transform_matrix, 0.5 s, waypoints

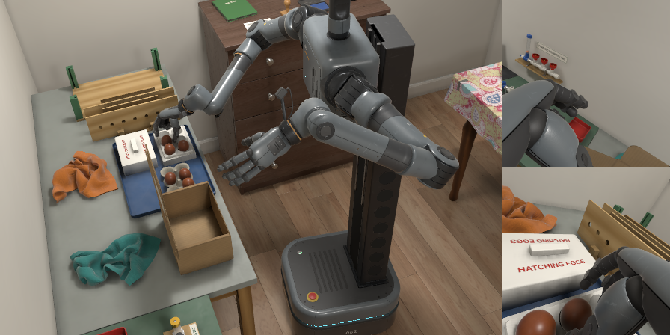R 621 -245 70, 25 15 -96, 78 -62 11, 35, tips 17 11 124, 27 81 125, 6 43 75, -13 41 66. L 418 395 486, 68 -45 -57, -56 -83 -1, 96, tips 17 13 122, 29 -106 123, 6 -107 125, -18 -107 121. Base. Camera 496 1480 1456, -8 -73 -68, -98 16 -6
right matrix: 0.571 0.780 0.255 0.621 0.773 -0.616 0.151 -0.245 0.275 0.111 -0.955 0.070; gripper: 0.035; thumb: 0.017 0.011 0.124; index: 0.027 0.081 0.125; middle: 0.006 0.043 0.075; ring: -0.013 0.041 0.066
left matrix: 0.471 -0.557 0.684 0.418 -0.326 -0.830 -0.452 0.395 0.820 -0.010 -0.573 0.486; gripper: 0.096; thumb: 0.017 0.013 0.122; index: 0.029 -0.106 0.123; middle: 0.006 -0.107 0.125; ring: -0.018 -0.107 0.121
base: 0.000 0.000 0.000

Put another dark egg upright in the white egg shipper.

right matrix: 0.423 0.876 0.231 0.606 0.870 -0.464 0.166 -0.177 0.253 0.131 -0.959 0.113
